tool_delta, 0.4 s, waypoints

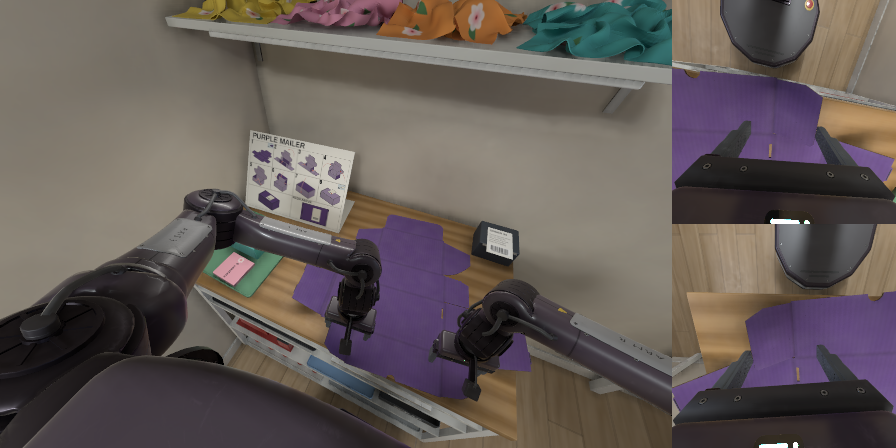R 285 678 158, 6 100 -2, -95 6 31, 92. L 29 678 240, -6 100 2, -95 -6 31, 92. Base. Camera 726, 0 74 67, 100 0 0

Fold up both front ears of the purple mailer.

R500487527488500500498 L500514527513500500498 B500500500
